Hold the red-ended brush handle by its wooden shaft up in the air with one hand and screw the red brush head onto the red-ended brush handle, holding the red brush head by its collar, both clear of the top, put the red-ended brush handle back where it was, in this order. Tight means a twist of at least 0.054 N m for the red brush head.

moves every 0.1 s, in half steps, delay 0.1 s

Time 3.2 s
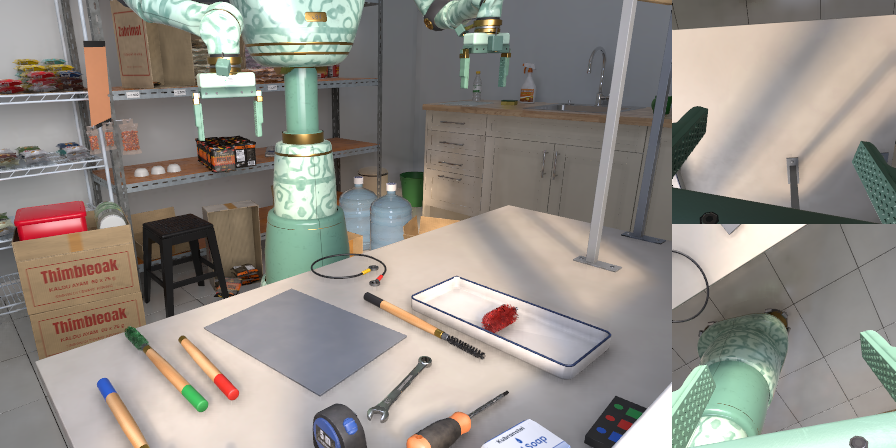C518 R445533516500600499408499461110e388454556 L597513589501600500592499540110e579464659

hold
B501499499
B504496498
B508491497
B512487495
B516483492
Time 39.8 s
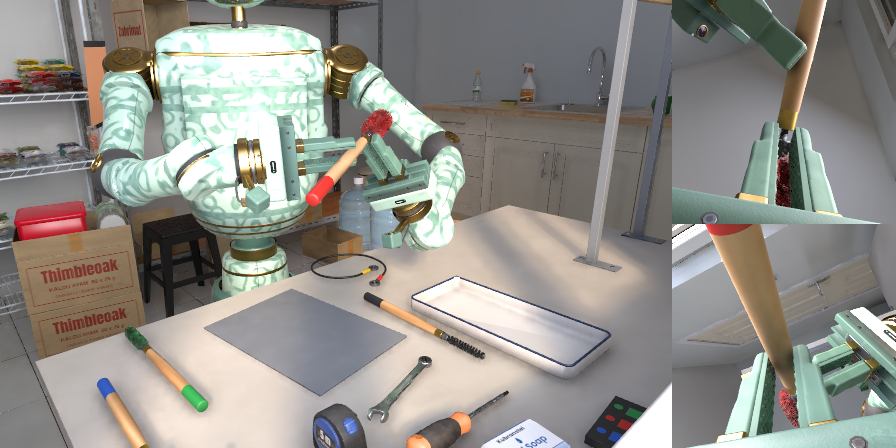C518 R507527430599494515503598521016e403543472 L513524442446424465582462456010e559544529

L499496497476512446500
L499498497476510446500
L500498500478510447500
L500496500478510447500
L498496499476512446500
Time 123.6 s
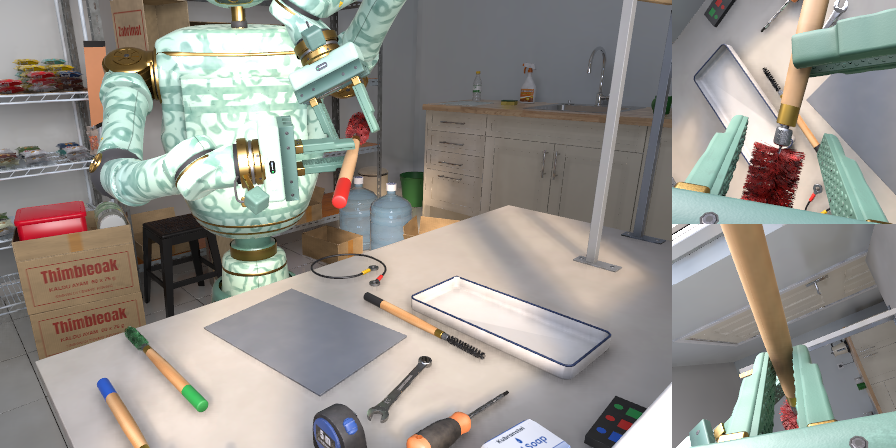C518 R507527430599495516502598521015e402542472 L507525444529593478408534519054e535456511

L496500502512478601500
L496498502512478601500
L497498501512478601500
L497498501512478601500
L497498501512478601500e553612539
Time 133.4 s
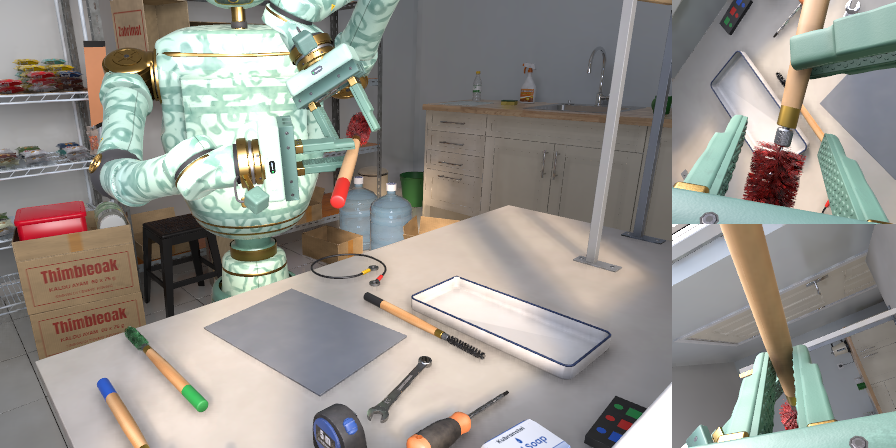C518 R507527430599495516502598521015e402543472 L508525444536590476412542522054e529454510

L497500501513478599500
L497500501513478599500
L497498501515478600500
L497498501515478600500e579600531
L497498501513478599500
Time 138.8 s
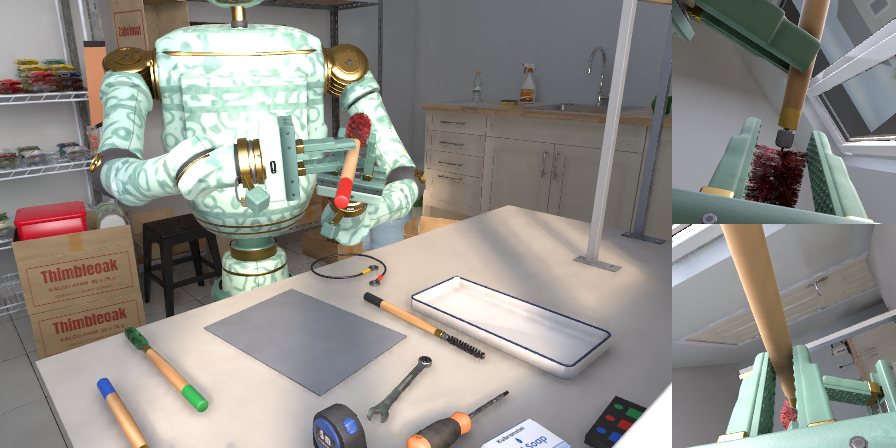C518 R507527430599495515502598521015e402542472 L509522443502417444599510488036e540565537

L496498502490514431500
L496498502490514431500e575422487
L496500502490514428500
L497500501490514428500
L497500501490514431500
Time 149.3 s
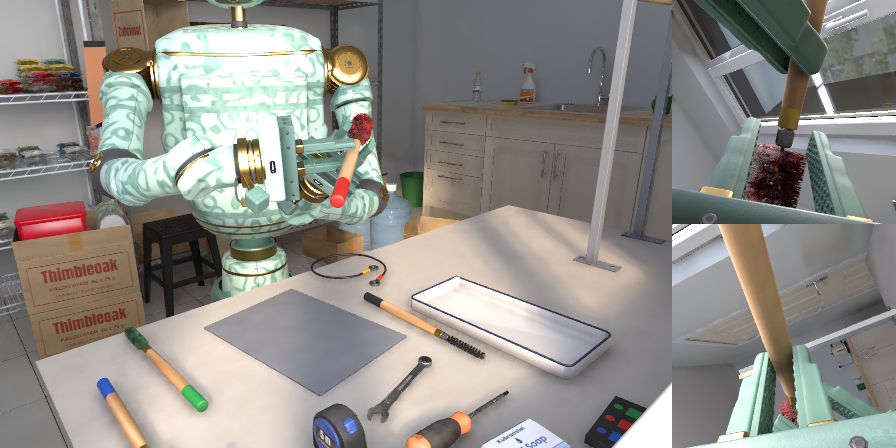C518 R507527430599495515502598521015e402542472 L510522443546435440582558500036e521572537

L497496501490512443500
L497496501490512443500
L497498501491512441500
L497498501491512441500
L497498501491512441500e573438491
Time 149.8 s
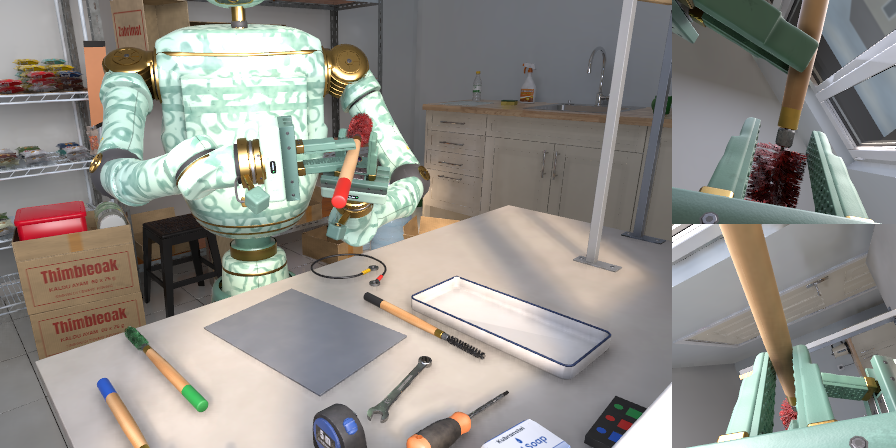C518 R507527430599495515502598521015e402543472 L509522443497417444599506486036e545563537

L497500501490512443500
L497500501490512443500
L497500501491512441500
L499500502491512441500
L499500502491512441500
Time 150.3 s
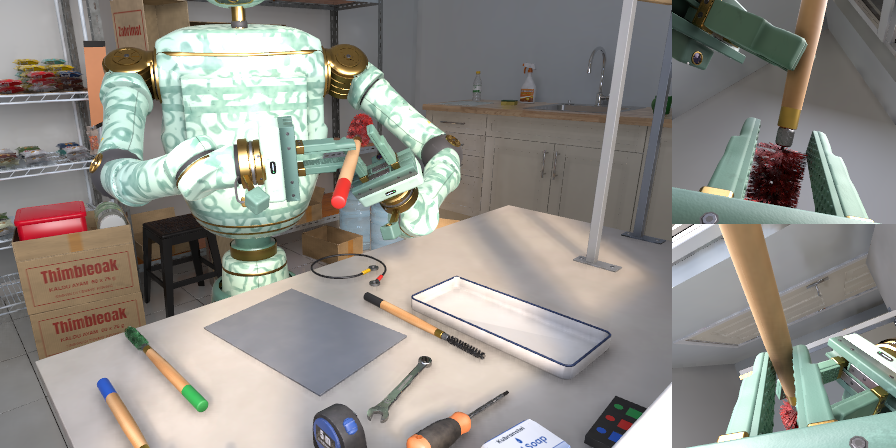C518 R507527430599495515502598521015e402543472 L508522443447429454585452476036e561546534

L497500501491512441500
L497500501490514443500
L499502502488514442500
L499502502490512440500
L499500502490512440500e515426483
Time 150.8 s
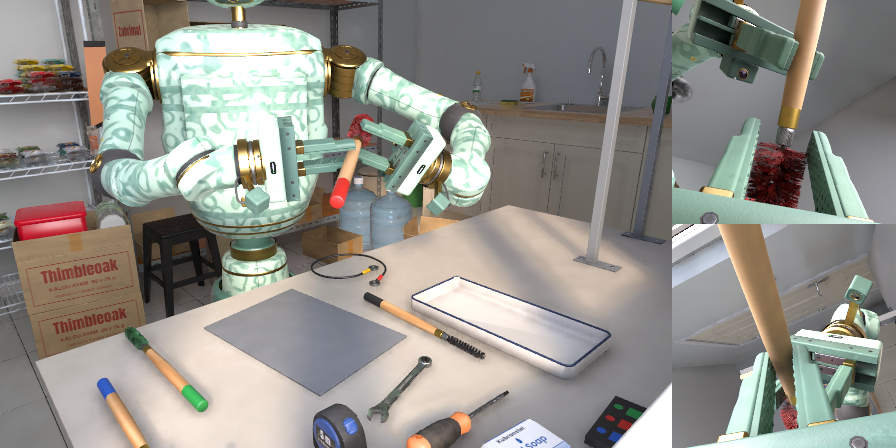C518 R507527430599494515503598521015e402543472 L508523443412465468544414474036e569528530

L499500502491512441500
L500500500491514441500
L500500500490514440500
L500500500488514442500
L500500500488512442500
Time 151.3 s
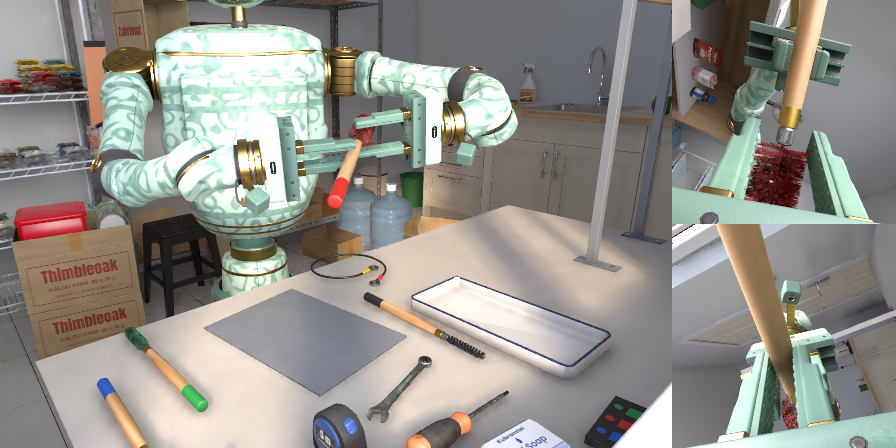C518 R507527430599494515503598521015e402543472 L508524443403515480489403480036e572510526

L500500500490512440500
L500500500491514441500
L498498499491514441500e476428478
L498498499490514440500
L497498501490514440500
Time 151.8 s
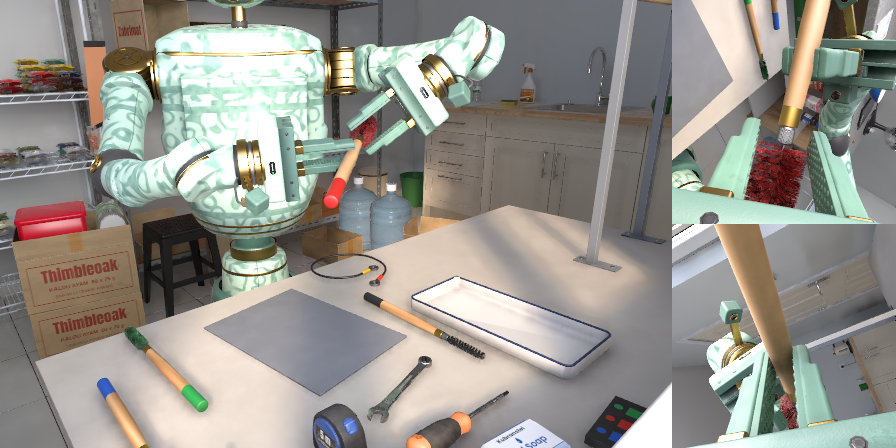C518 R507527430599494515503598521015e402543472 L508524443423563487438422492036e568492520

L498498499491514441500
L498498499491514441500
L498498499490512440500
L497498501488514442500
L497498501491514441500e442438484
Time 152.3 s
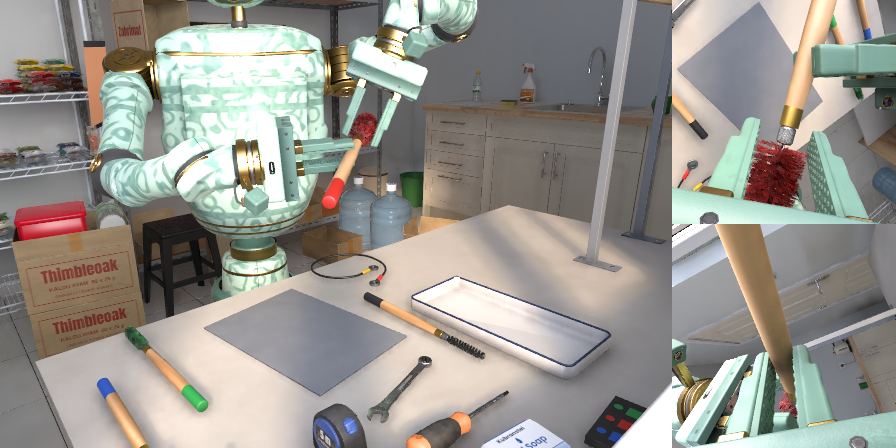C518 R507527430599494516503598521015e402543472 L509525443466593487406467507036e558474516

L498498499491514441500
L498496499490514440500
L497496501490514440500
L497496501491514441500
L497496501491514441500
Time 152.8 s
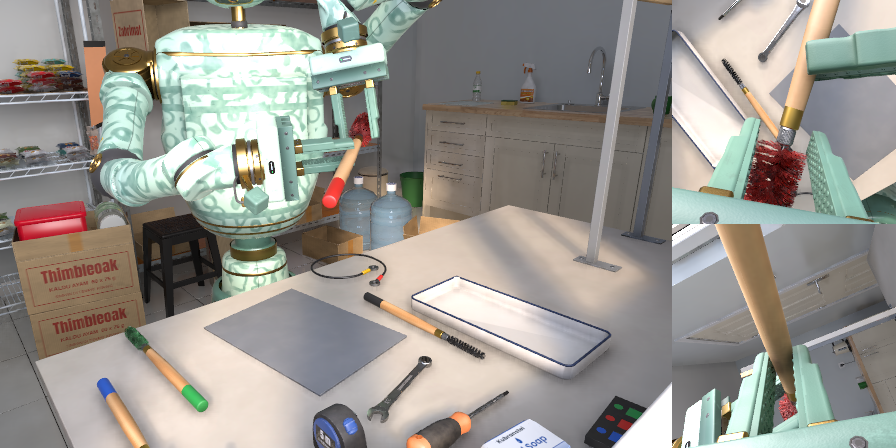C518 R507527430599494516503598521015e402543472 L509525443518596479404522519036e541460512

L497498501491514441500
L497496501492514444500
L497496501493512454500
L496498500496510465518
L497498501498506480500
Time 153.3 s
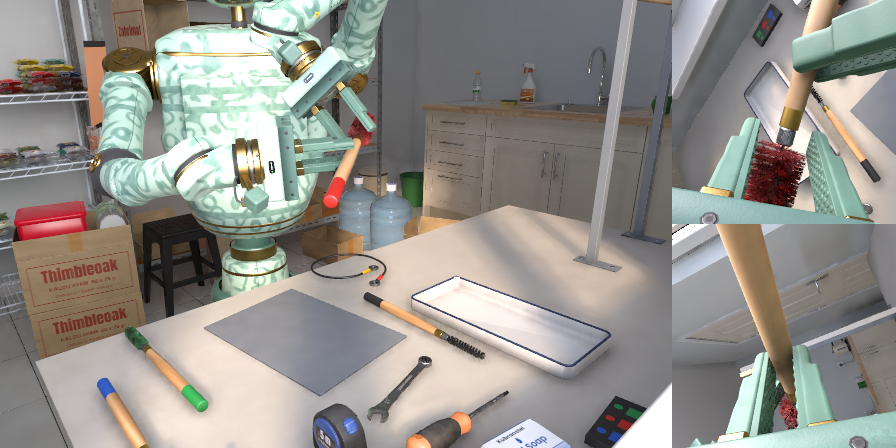C518 R507527430599494516502598521015e402542472 L509525443559574468430567525036e521452508

hold
hold
hold
hold
hold
hold
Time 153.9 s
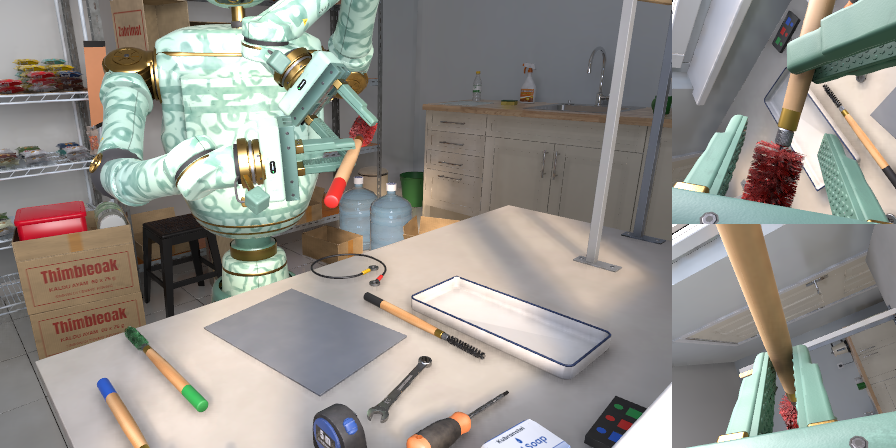C518 R507527430599494516502598521015e402543472 L509525443565568466436573526054e516452508

L499500502
hold
L499500502
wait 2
L500500500501500517500
L503500499506500536500
L503502502512494558500
L501502503514486574500
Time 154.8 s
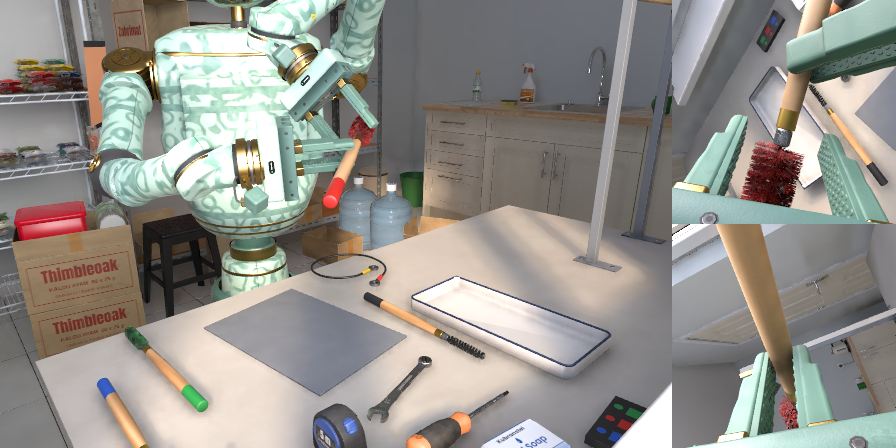C518 R507527430599494516502598521015e402542472 L509525442555577467428564527054e523453509

L497500501516484582500
L497500501515484579492
L499498502512486566500
L499498502509490547500
L499498502505494526500
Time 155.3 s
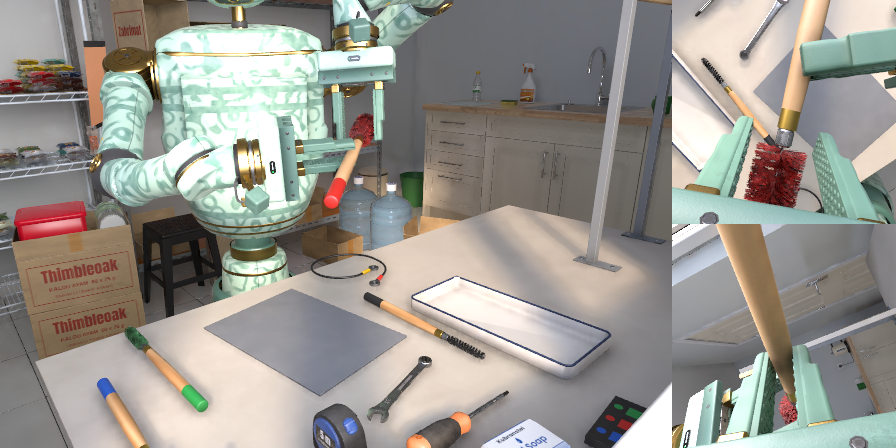C518 R507527430599495516502598521015e402543472 L509525443497598483402500520046e549465513

hold
hold
hold
hold
L497500501500500500497
L497500501500500500496
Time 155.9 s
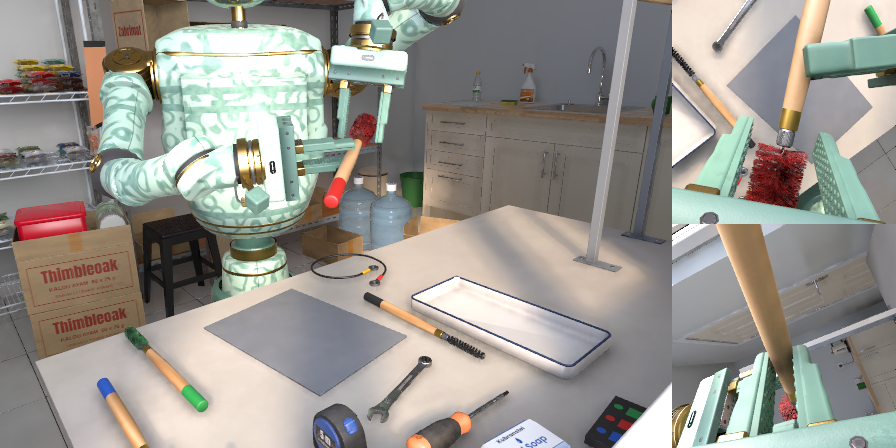C518 R507527430599494516502598521015e402542472 L509525443486598485402489517046e552468514

hold
L499498502500500500497
hold
L499500502500500500497
L499500502
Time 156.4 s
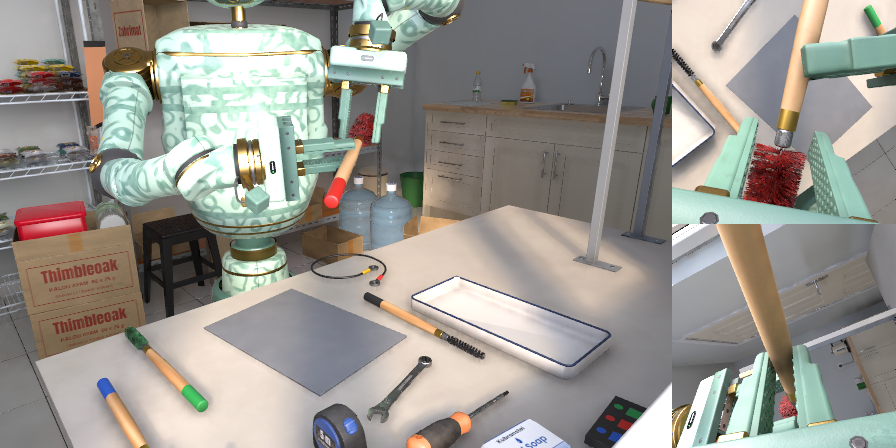C518 R507527430599494516502598521015e402543472 L508525443486598485402488517039e552468514

L499498502500500500497
L499498502
hold
hold
L500498500497502489500
L500498500495506478500
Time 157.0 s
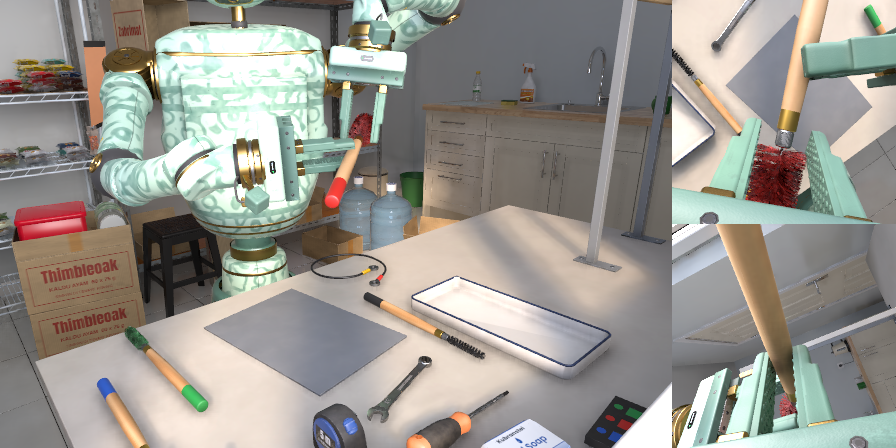C518 R507527430599494516502598521015e402542472 L508525443487598485402489517035e552468514

L499498502493508465500e462464493
L502500501491510457500
L502498501491510453500
L502498501491510450500
L500498500489510452500
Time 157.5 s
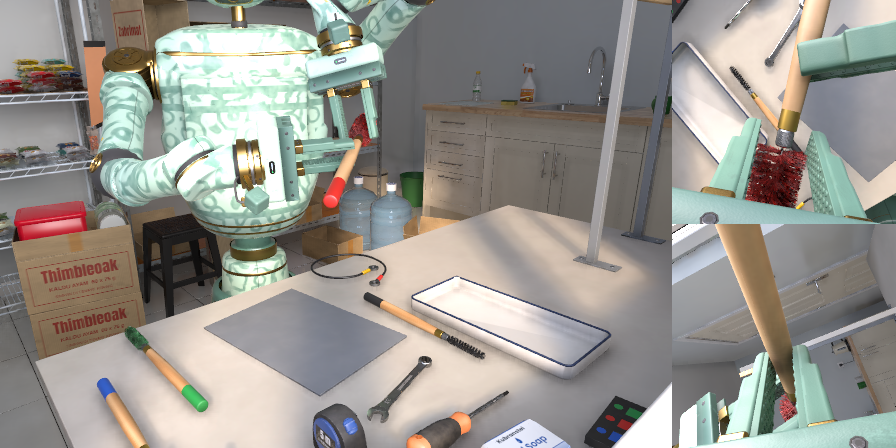C518 R507527430599494516503598521015e402543472 L509525443521595477407527524035e542460512

L500498500489512452496
L502498501491512450509
L502498501492510451500
L500496500493508461500
L500498500493506473517
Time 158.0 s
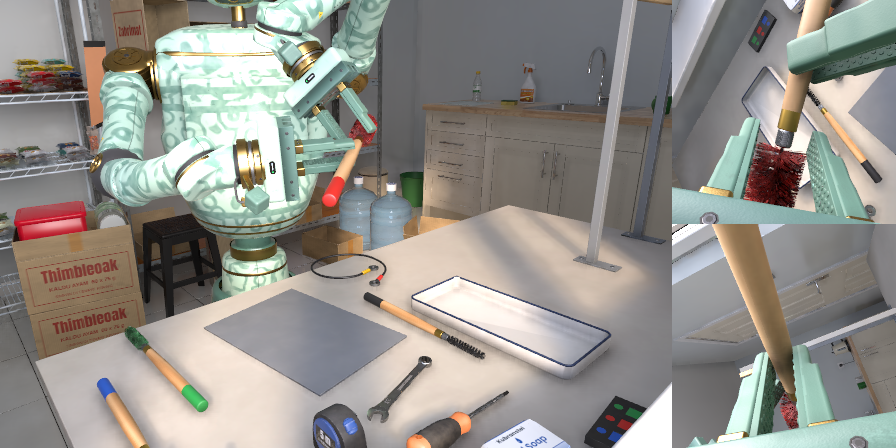C518 R507527430599494516502598521015e403543472 L509525442557575466430566528037e524452509

L502498501497504486500
L501498503499502495500
hold
L499500502
hold
hold
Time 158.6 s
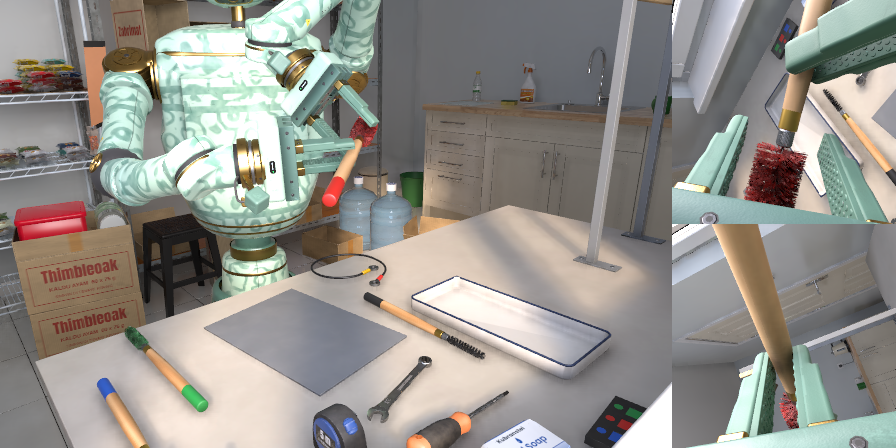C518 R507527430599494516502598521015e402542472 L509525442563568463438573528054e518451508

L499500502505498519500
L499502502508494540500
L501502503513488564500
L499502502517484580500
L497500501519482589500
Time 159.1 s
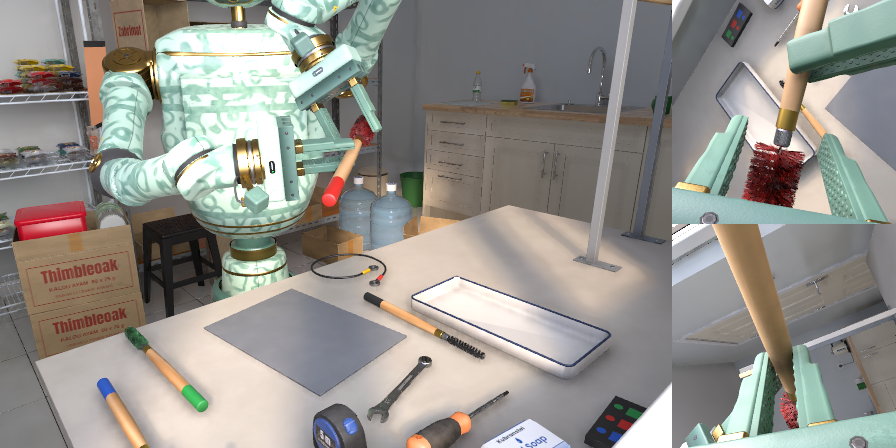C518 R507527430599494516502598521015e402542472 L509525443537589472415545528054e530454510

L497498501520482587492
L499498502515484572500
L499498502510488553500
L497498501506494529500
hold
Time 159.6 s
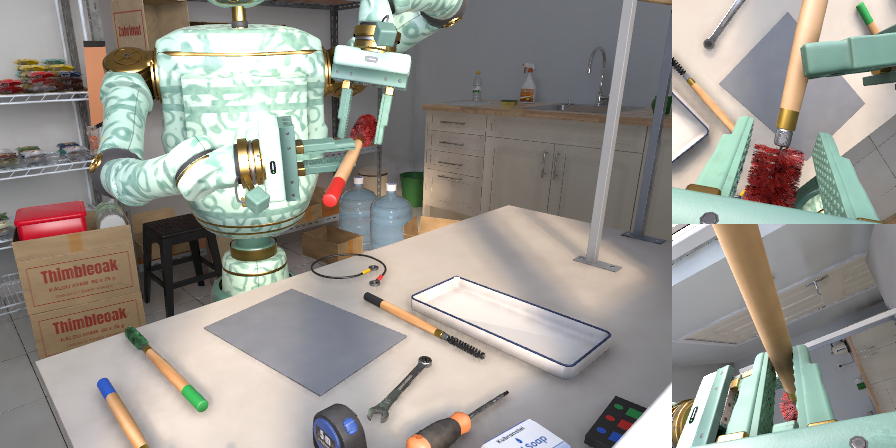C518 R507527430599495516502598521015e402542472 L509525442479597486403481517046e553469514

hold
hold
L501500503500500500497
L501500503500502500496
hold
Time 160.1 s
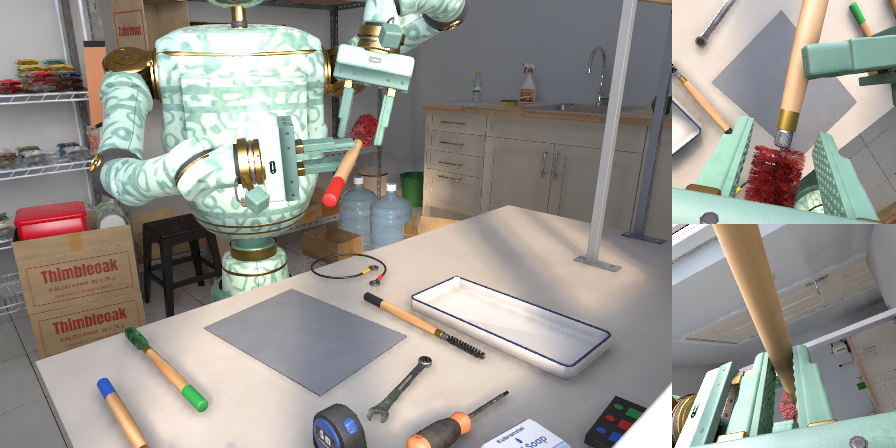C518 R507527430599494516502598521015e402542472 L509525443477596487404480517046e554471514

hold
hold
L501498503500500500497
hold
L499498502498500499497
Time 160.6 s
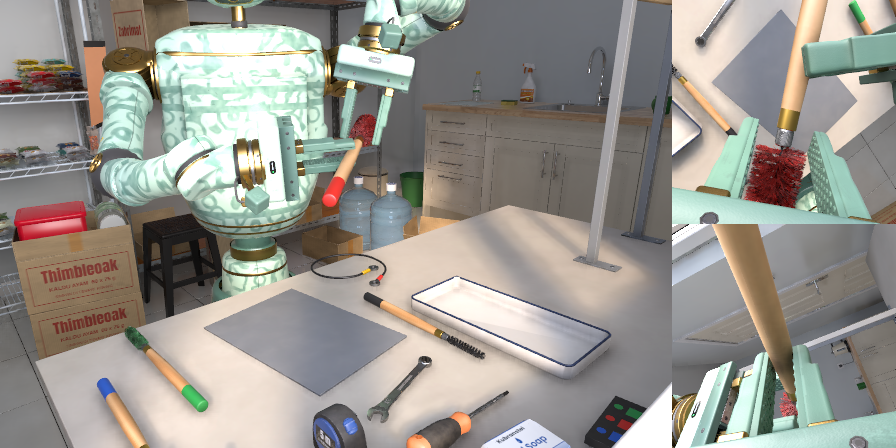C518 R507527430599494516502598521015e402542472 L509525443477597487404480518039e554471514

hold
L499498502500500500497
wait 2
L500500500500500500496
L500498500500500500509
hold
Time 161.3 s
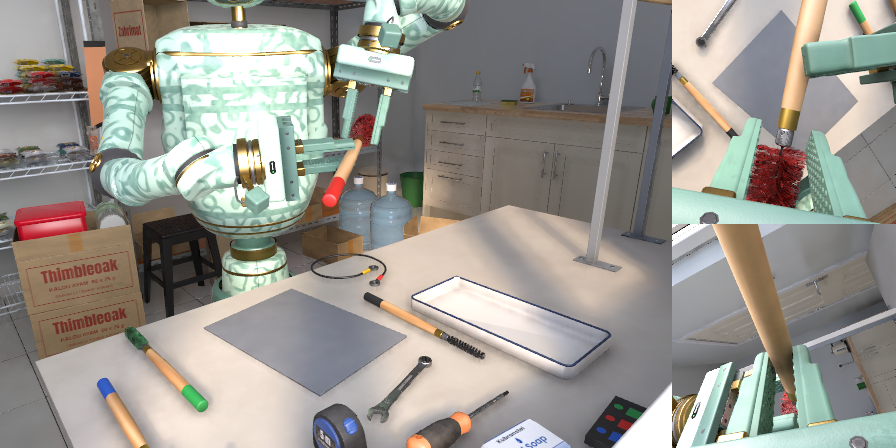C518 R507527430599495516502598521015e402542472 L509525443477597487404480518035e554471514

L499498502
hold
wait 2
L500500500497502489500
L502500501494504475500
L499498502490508462500
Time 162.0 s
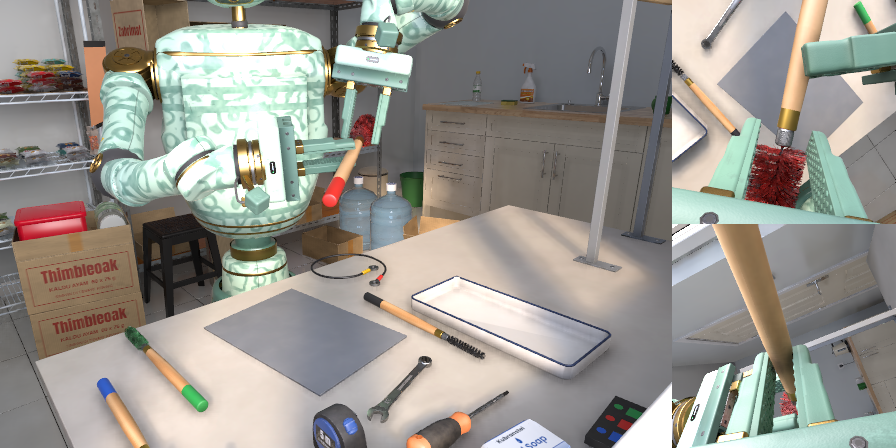C518 R507527430599494516503598521015e402543472 L509525443482597486403485519036e553470514

L500498500489510452509
L502498501488512446500
L502498501488512446500e433452490
L502498501488512446500
L500498500488512446500
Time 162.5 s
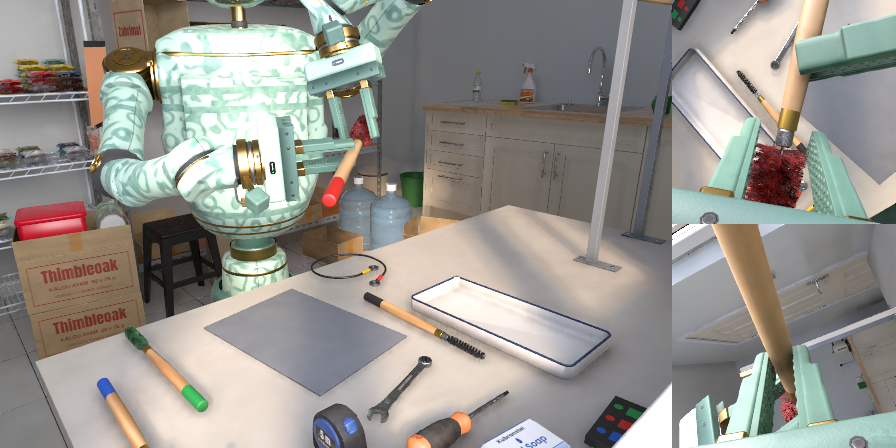C518 R507527430599494516503598521015e403543472 L509525443525594475409531527035e541459512

L500498500488512446497
L500498500489512449500
L502498501491510457509
L501498503494506468518
L499498502496504484500
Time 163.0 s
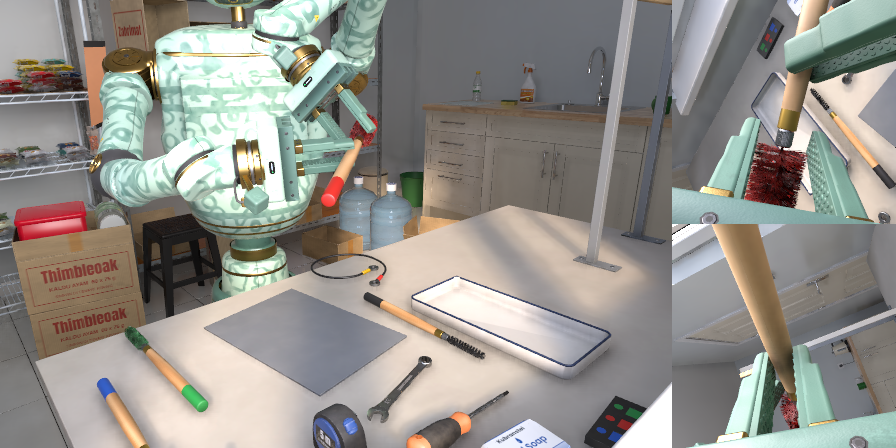C518 R507527430599494516502598521016e402543472 L509526442559572463435570530050e522452509

L500498500499502495500
hold
hold
hold
L498500503504496516500
L498502503507492535500
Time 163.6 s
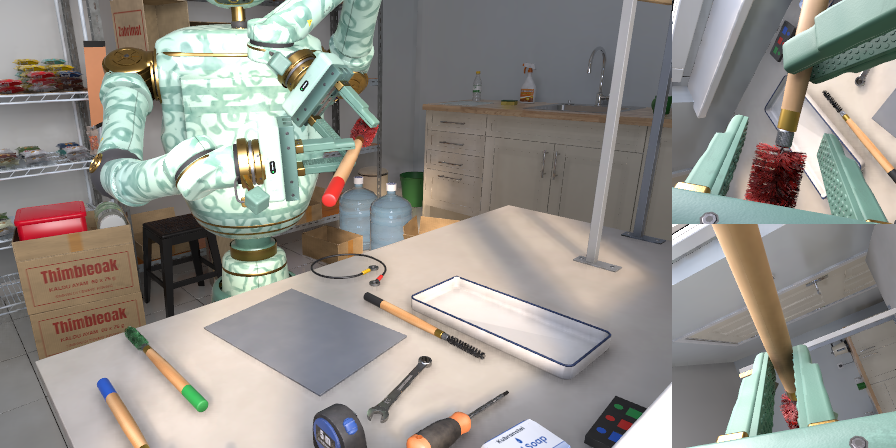C518 R507527430599494516502598521016e402543472 L509525442562568461438573530053e518451509

L501502503512488554500
L499500502515486568492
L499498502514488562500
L499498502510490546500
L497498501504494524500
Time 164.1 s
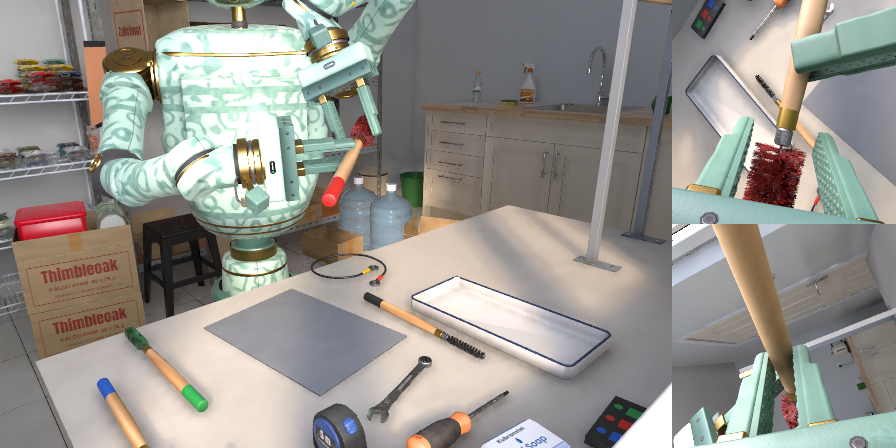C518 R507527430599495516502598521016e402543472 L509525443526593475410533528045e538457512

hold
L499500502
hold
hold
hold
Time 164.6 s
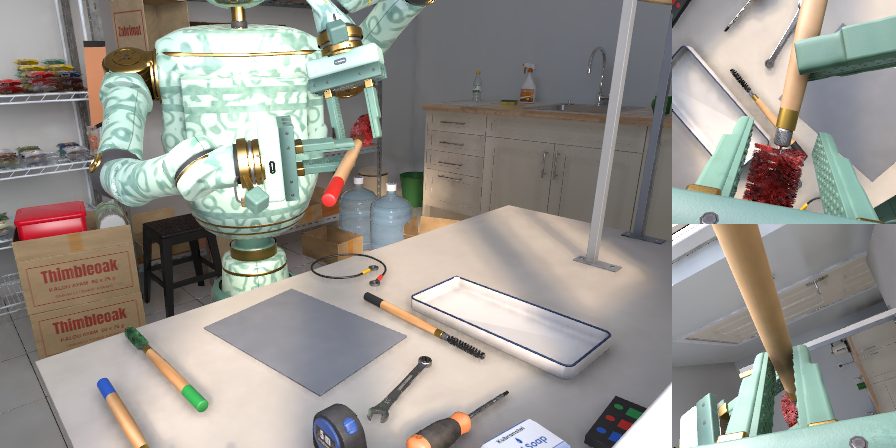C518 R507527430599494516502598521016e402543472 L509525443517596478406523526045e542459512

hold
L500498500500500500497
L500498500500500500496
hold
L501500503500502500497
hold
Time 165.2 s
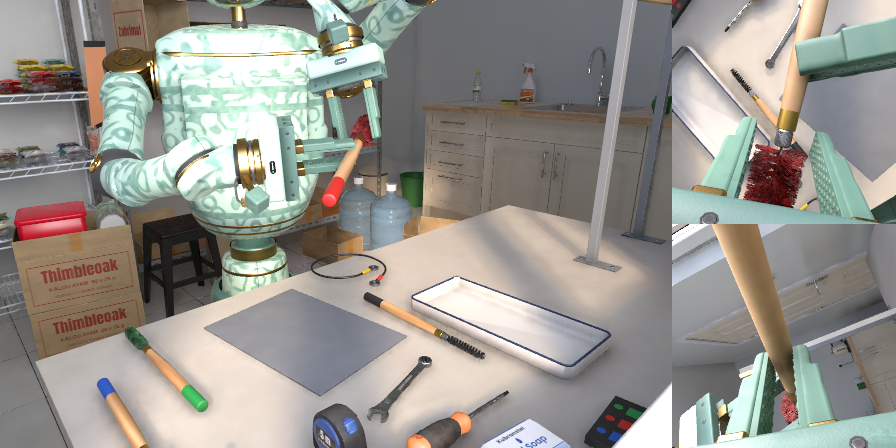C518 R507527430599494516502598521016e402543472 L509525442517596478406523526041e542459512

L500498500500500500497
hold
L499498502500500500497
hold
hold
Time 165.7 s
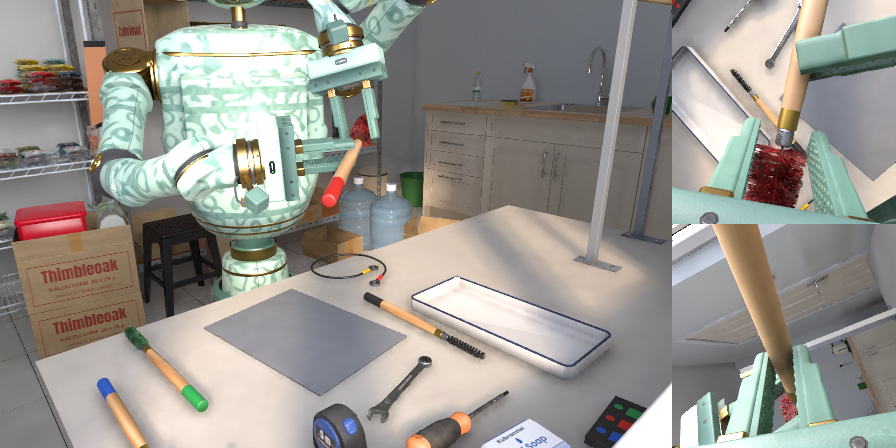C518 R507527430599494516502598521016e402543472 L509525443517596478406523527036e542460512

L499498502500500500496
L500498500500500500508
hold
L499498502497502489500
L499498502495504478500
L500498500491508464508
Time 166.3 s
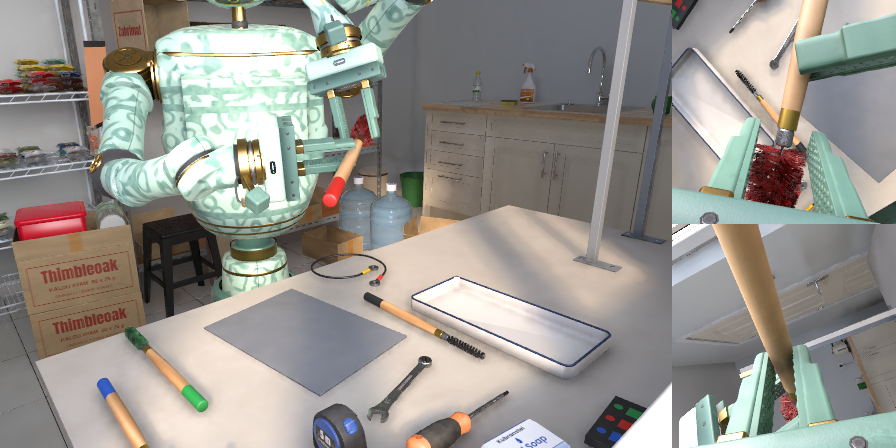C518 R507527430599494516503598521016e402543472 L509525443521595477408528527036e541459512

L500498500488512453500
L500498500487512448500
L500498500489510449500
L500498500490508459500
L500498500493508470518
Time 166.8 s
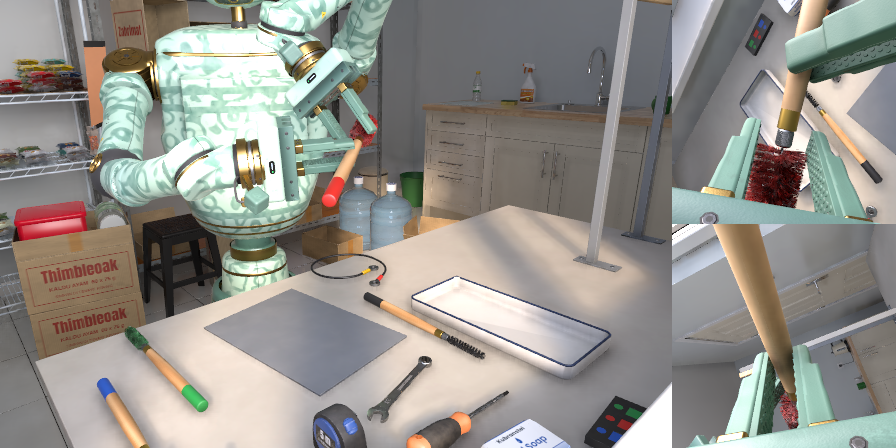C518 R507527430599494516502598521016e402543472 L509526442555575464431565530036e525452510

L501498503496504484500
hold
hold
hold
L487486506500498500505
L474472512
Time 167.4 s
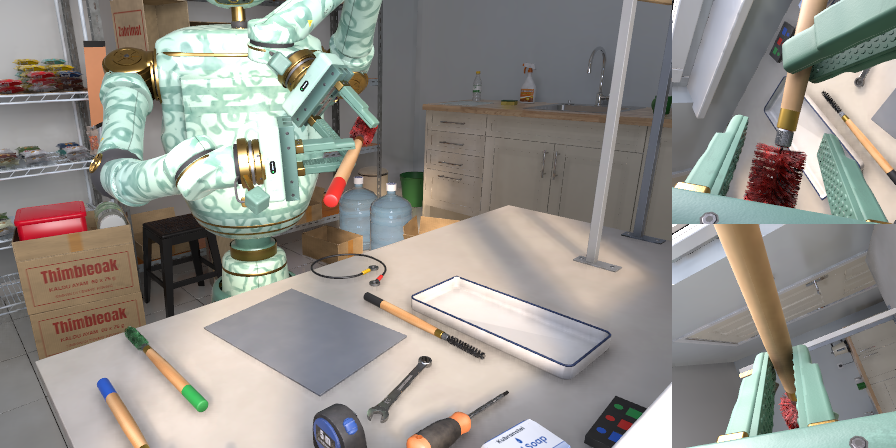C518 R507527430599494516502598521015e402543472 L509525443562568461438573530054e519451509

L464462518
R496500502501498503500 L460460520
R479516504502490513500 L464462518
R458536507503480525500 L470468515
R437552511505470538500 L482480510
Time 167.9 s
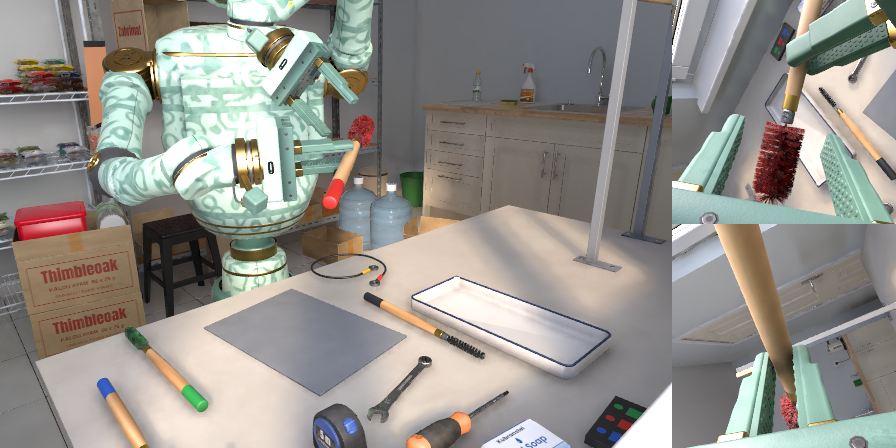C518 R505528430598498519498598521015e401541471 L501516447562568461438573529059e513446512

R423564515506464548500
R416570512503462553500e498448476
R411570512497460555500e518450483
R410568514493458554500e529454487
R409568511489460554500e536458491
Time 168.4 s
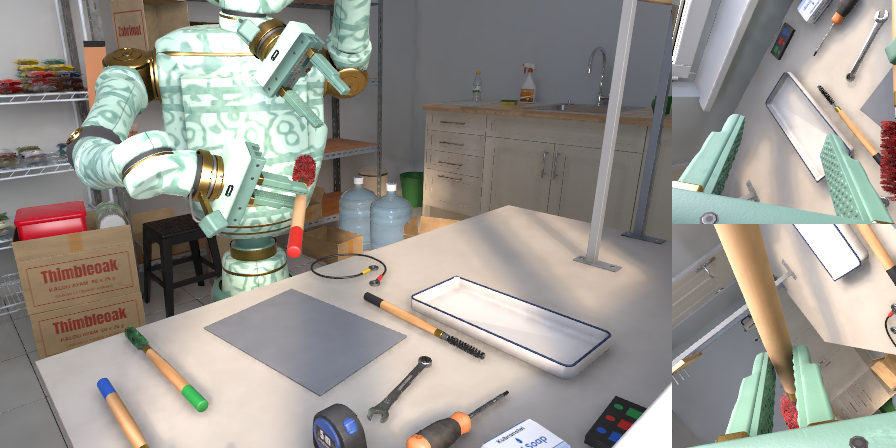C518 R485546433580536547451586516015e398530465 L498514448562568462438573529059e512445513

R409568508484460553500e535462493
R406568509482460552500
R405568506479460550500
R406566502476460548500
R410570502471460548500
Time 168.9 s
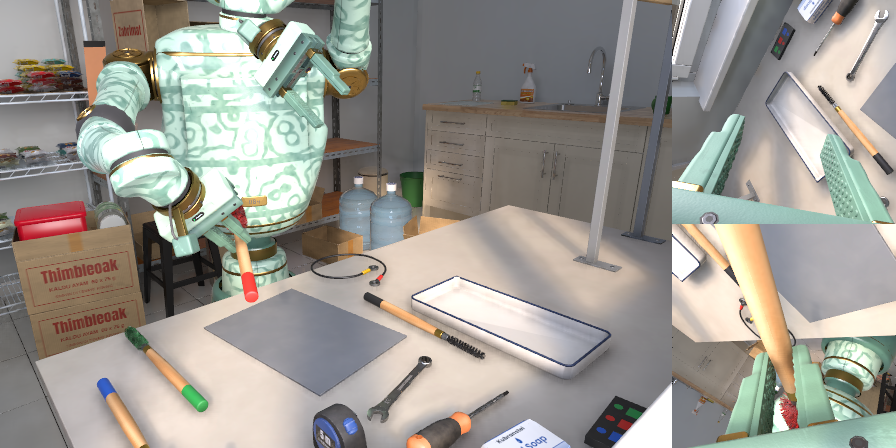C518 R460565435533573560417553482015e404523464 L498514448562568462438573529059e512445513

R418578500468460546500
R432586496465460542500
R449590495467462536500
R472588497477474523500
R489584498488488512500
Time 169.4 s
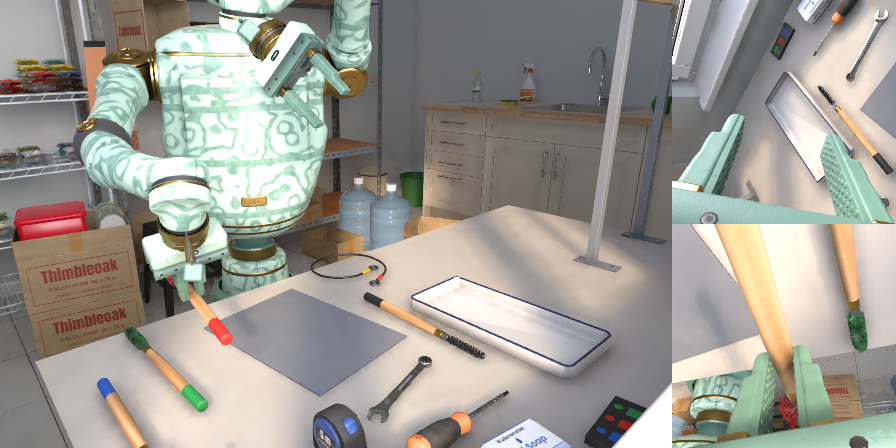C518 R440586434481591538418507443015e401530466 L498514448562568462438573529059e512445513

R498570499493496503500
R502554501
R502530501
R500510500
hold
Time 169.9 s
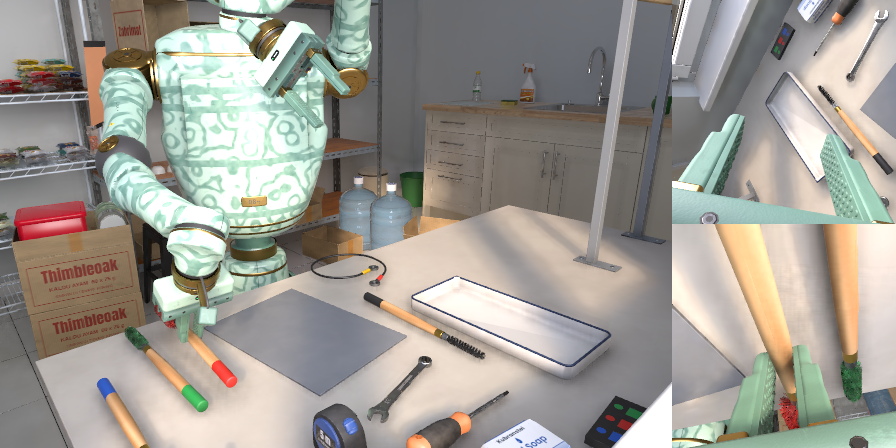C518 R439603433475591532422500438015e407537470 L498514448562568462438573529059e512445513

hold
hold
hold
R502498501
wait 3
R501508503502500501500
R501518505
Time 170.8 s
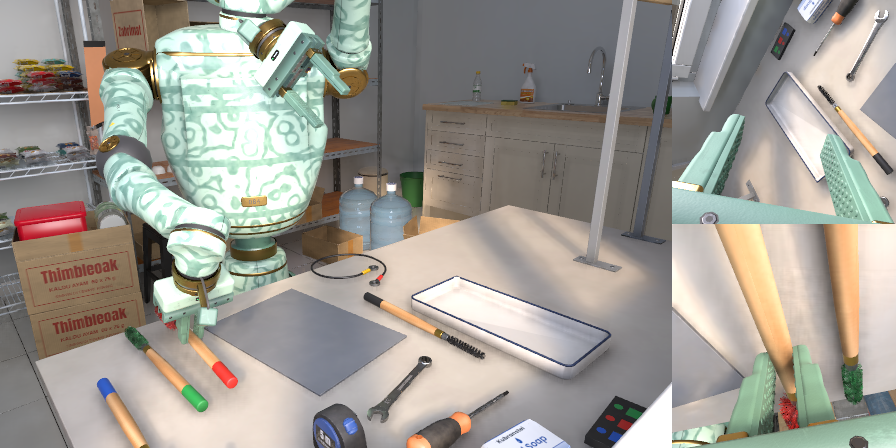C518 R439603433475592532422500438015e407537470 L498514448562568462438573529059e512445513

R500518504
R499514502
R500510500
R500506500500500500523
R500502500
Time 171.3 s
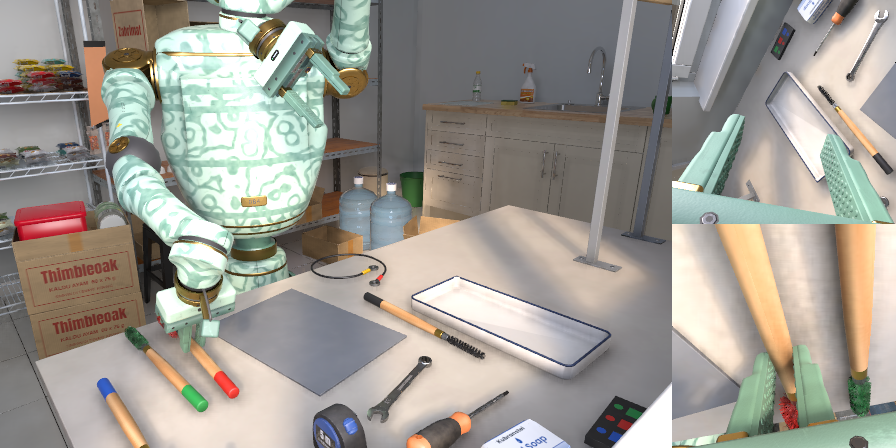C518 R439608434475591533422500438015e410537471 L498514448562568462438573529059e512445513

R500500500
hold
hold
hold
R499474502
R499448502
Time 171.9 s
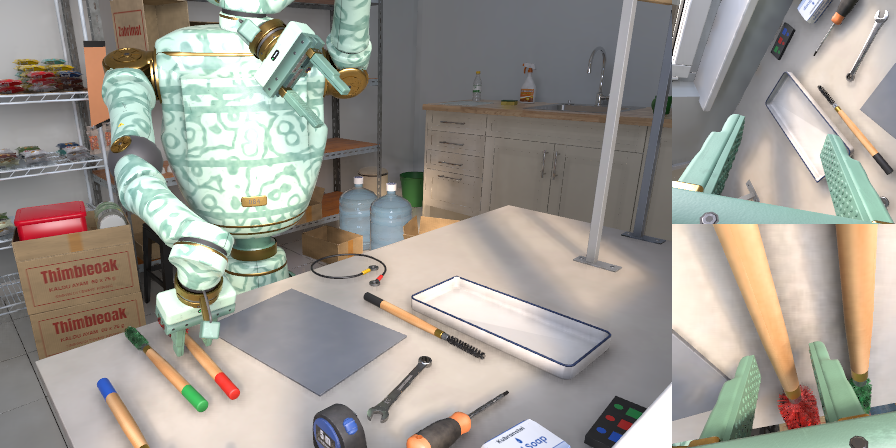C518 R439607434474591533422500438038e411537471 L498514448562568462438573529059e512445513

R499426502e457480479
R499410502
R499402502
R500406500
R500422500e483442478
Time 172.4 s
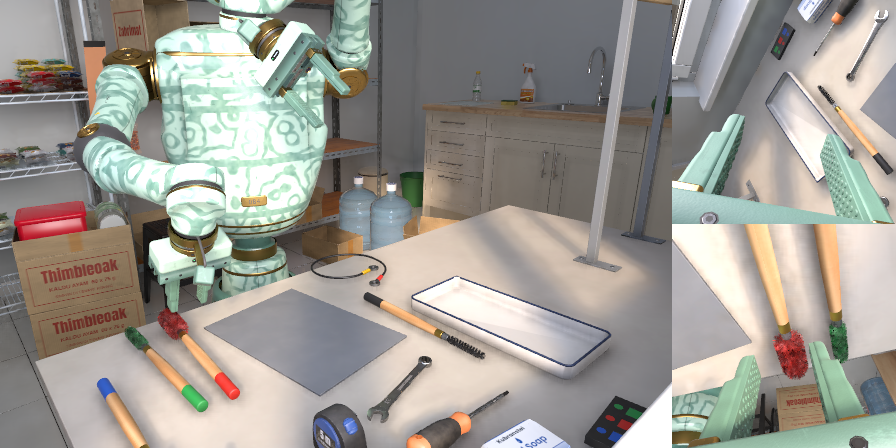C518 R439585434475592531422500438038e400531466 L498514448562568462438573529059e512445513

R499444502
R499468502
hold
hold
hold
